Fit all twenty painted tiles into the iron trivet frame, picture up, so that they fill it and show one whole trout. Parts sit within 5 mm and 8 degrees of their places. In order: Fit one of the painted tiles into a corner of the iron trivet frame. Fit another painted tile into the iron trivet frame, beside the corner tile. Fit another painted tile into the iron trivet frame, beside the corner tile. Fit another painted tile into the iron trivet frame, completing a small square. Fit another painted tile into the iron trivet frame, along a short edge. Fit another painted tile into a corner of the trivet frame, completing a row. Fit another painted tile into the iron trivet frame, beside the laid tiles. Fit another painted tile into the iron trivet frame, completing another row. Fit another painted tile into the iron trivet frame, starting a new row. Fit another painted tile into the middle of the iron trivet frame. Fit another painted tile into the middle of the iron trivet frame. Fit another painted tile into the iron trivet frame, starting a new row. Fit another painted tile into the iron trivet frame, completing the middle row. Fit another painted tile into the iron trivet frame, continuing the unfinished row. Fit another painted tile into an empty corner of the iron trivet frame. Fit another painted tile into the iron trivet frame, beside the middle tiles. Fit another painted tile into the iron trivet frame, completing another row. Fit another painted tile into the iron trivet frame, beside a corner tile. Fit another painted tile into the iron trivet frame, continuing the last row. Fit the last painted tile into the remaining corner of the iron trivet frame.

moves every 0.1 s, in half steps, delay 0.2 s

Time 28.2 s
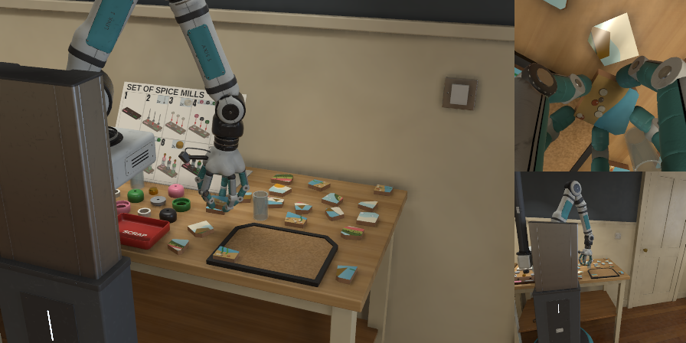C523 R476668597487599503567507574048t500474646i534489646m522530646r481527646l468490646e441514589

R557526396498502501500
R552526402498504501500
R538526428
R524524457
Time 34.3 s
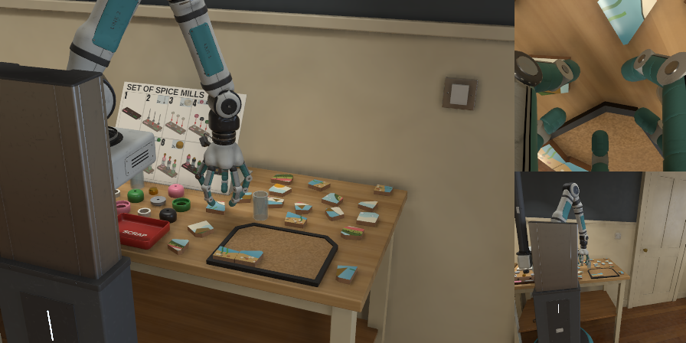C523 R473671619497600499591503458069t500458647i541487646m525535646r475535646l459487647e439515601

R477538566502540496500
R484530545502526496500
R492516520502512499500
hold
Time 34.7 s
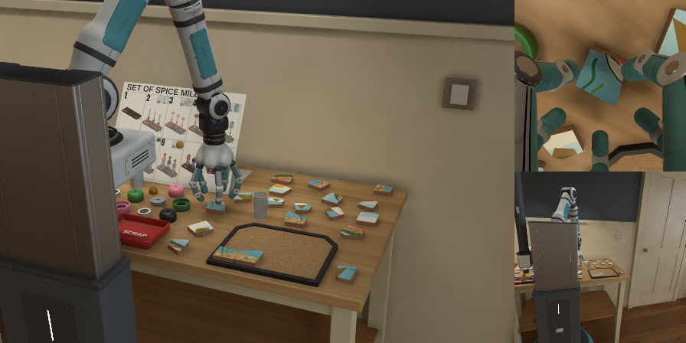C523 R468679634500600499574499432069t500458647i541487646m525535646r475535646l459487647e441520614

hold
R501500497500500500500
hold
hold
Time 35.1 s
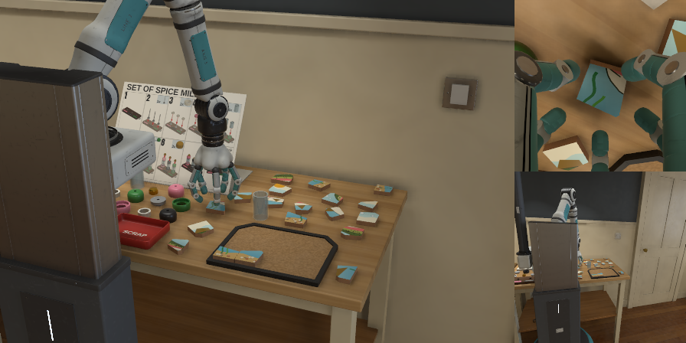C523 R468679635500600500573500431069t500458647i541487646m525535646r475535646l459487647e442521614

R499498498
hold
R501498497
R499498496
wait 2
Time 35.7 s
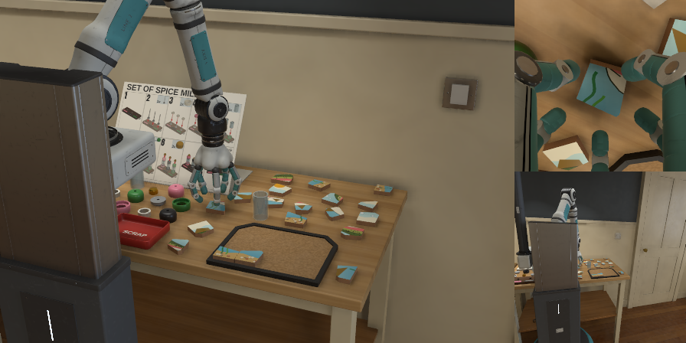C523 R468679635500600499573500431069t500458647i541487646m525535646r475535646l459487647e442521614

R499502498t500501500
R500518500t500504500i497501500m498497500r502497500l504501500
R500534500t500506500i496501500r503497500l505501500
R500534500t500506500i496501500m497497500r503497500l505501500
